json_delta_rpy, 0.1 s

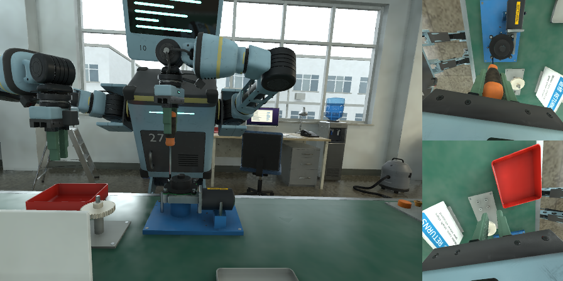R 441 -250 187, 0 0 -100, -100 2 0, 19. L 366 22 255, 0 1 -100, 97 -25 0, 29. Base. Camera 995 107 318, -99 6 -15, 5 100 4

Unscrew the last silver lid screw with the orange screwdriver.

{"left": {"position": {"x": -0.1, "y": 0.3, "z": 0.0}, "rotation": {"roll": 0.1, "pitch": -0.1, "yaw": -12.5}, "grip": 0.00}}
